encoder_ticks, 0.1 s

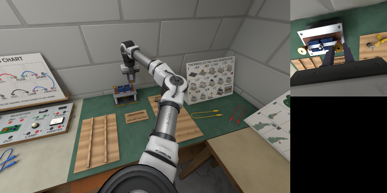R joints 34 97 -84 66 -86 98 -158, 876 -12 157, 1 0 -100, 18 -98 0, 25. Torso joints 661. Base. Camera 252 -12 591, 72 -11 -69, -15 -99 0
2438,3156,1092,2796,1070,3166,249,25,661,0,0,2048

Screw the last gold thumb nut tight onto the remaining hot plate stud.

2437,3154,1091,2798,1069,3164,251,16,661,0,0,2048
